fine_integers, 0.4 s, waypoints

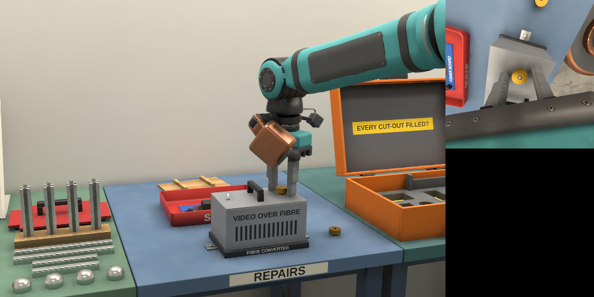R 569 56 115, 0 0 -100, -95 -31 0, 38. Camera -357 670 454, 87 -45 -23, -46 -89 0
56883,5638,11544,-25442,18428,-38,3835

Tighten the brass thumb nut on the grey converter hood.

56881,5691,11539,-31195,3808,22,3835
